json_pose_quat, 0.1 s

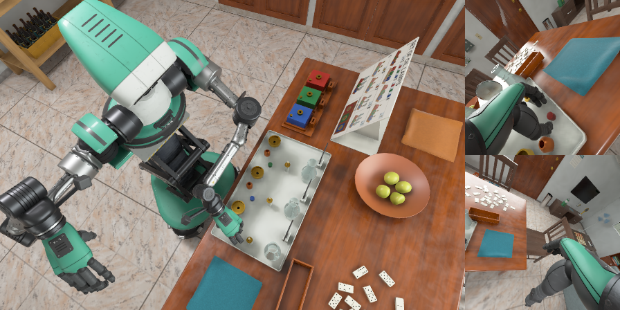R 397 -418 435, 0 0 -100, 94 -34 0, 96, tips 15 -12 123, 21 106 124, 4 106 125, -13 107 122, -28 104 102. L 525 -152 48, 7 -1 -100, -99 16 -7, 40, tips 15 -20 124, 23 -74 125, 6 -74 125, -10 -40 66, -21 -39 60. Base. Camera 755 -260 1092, -36 31 -88, 78 62 -10
{"right": {"position": [0.397, -0.418, 0.435], "rotation": [0.001, 0.818, 0.575, -0.002], "gripper": 0.096, "thumb": [0.015, -0.012, 0.123], "index": [0.021, 0.106, 0.124], "middle": [0.004, 0.106, 0.125], "ring": [-0.013, 0.107, 0.122], "little": [-0.028, 0.104, 0.102]}, "left": {"position": [0.525, -0.152, 0.048], "rotation": [0.023, -0.649, 0.760, -0.024], "gripper": 0.040, "thumb": [0.015, -0.020, 0.124], "index": [0.023, -0.074, 0.125], "middle": [0.006, -0.074, 0.125], "ring": [-0.010, -0.040, 0.066], "little": [-0.021, -0.039, 0.060]}, "base": [0.000, 0.000, 0.000]}

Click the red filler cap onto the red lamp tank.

{"left": {"position": [0.526, -0.151, 0.045], "gripper": 0.039, "thumb": [0.015, -0.021, 0.124], "index": [0.023, -0.073, 0.125], "middle": [0.006, -0.073, 0.125]}}
